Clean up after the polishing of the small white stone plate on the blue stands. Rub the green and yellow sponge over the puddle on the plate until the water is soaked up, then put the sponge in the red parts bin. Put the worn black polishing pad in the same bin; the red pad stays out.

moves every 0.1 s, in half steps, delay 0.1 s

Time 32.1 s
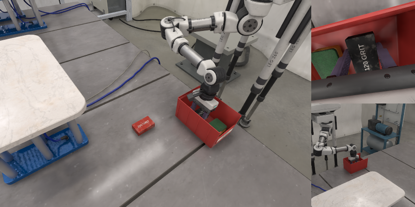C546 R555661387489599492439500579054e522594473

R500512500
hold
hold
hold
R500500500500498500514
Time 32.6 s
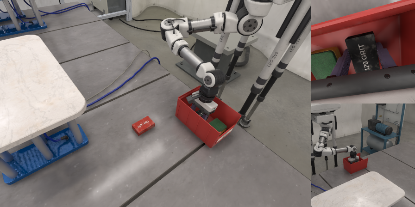C546 R555663387489599492439500579054e522595473

hold
R500500500500500500500
hold
hold
hold
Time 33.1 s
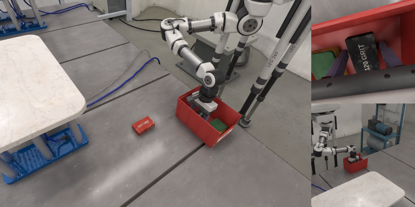C546 R555663387489599492439500579068e522595473

R500496500
R500486500
R500470500
R500450500
R500428500
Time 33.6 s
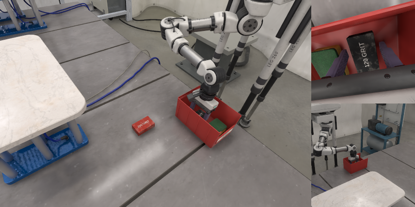C546 R555658387489599492439500579068e522593473

R500410500
R500398500
R500392502
R500392502
R500394500e497452492
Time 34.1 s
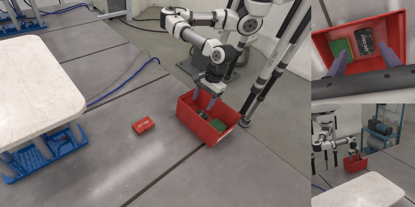C546 R555630387489599491439500579068e520578473

R500404498
R500420498
R500442500
R500460500e502464502
R500478500e503470504
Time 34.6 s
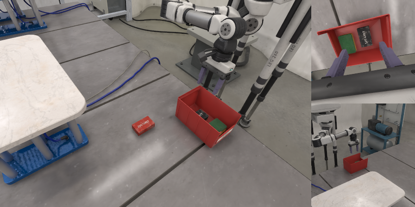C546 R555612387489599491439500579068e520570471

hold
hold
hold
R500500500
hold
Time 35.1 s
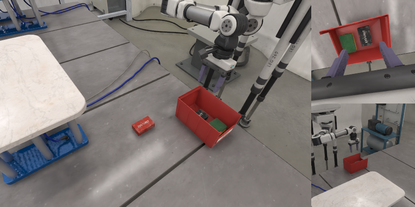C546 R555610387489599492439500579068e521566472

hold
hold
hold
hold
hold
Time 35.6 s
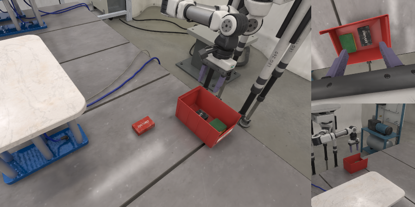C546 R555610387489599492439500579068e521566471

hold
hold
hold
hold
hold
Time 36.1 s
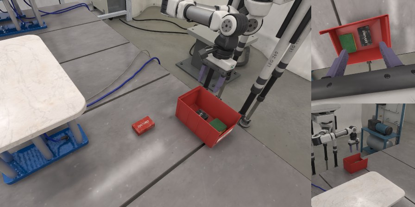C546 R555610387489599492439500579068e521566471

hold
hold
hold
hold
hold
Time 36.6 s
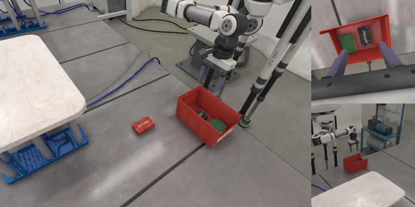C546 R555610387489599492439500579068e521566471

done
